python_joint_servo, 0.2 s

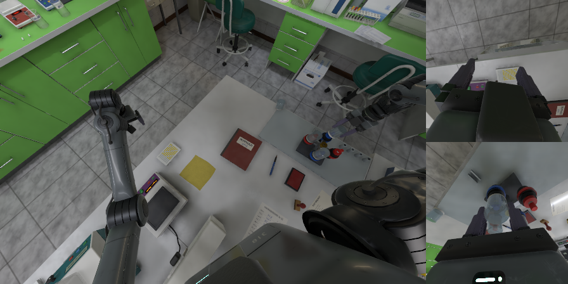R joints 28 109 -78 80 -46 36 -8, 157 -730 177, 3 19 -98, -99 16 0, 47. L joints 45 -4 -15 67 0 -105 15, 662 146 228, 14 10 -99, 4 -99 -10, 94. Torso joints 467. Camera 208 -28 814, 31 -18 -93, -50 -86 0
right.servo_j([0.486, 1.906, -1.360, 1.394, -0.802, 0.621, -0.142])
right.gripper.move(0.047)
left.servo_j([0.778, -0.066, -0.255, 1.178, -0.002, -1.837, 0.269])
left.gripper.move(0.094)
torso.move(0.467)

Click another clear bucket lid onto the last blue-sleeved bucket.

right.servo_j([0.490, 1.893, -1.377, 1.389, -0.783, 0.611, -0.133])
right.gripper.move(0.038)
